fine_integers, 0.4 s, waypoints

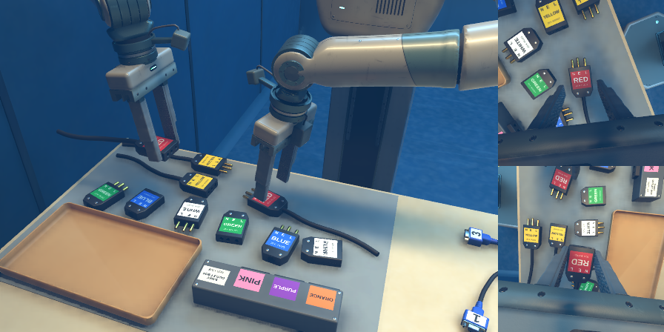R 627 -253 140, 0 16 -99, 100 1 0, 50. L 551 -65 60, -3 -15 -99, -98 22 0, 64. Base. Camera 1201 186 588, -74 -34 -57, -42 91 0
62704,-25273,13999,-21239,-21526,-1700,4968,55140,-6466,6035,18836,-23559,1484,6438,0,0,0

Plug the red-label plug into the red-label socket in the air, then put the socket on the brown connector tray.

62682,-25142,13991,-21243,-21539,-1683,3969,55091,-6316,1682,18727,-23639,1457,6438,-3,0,3
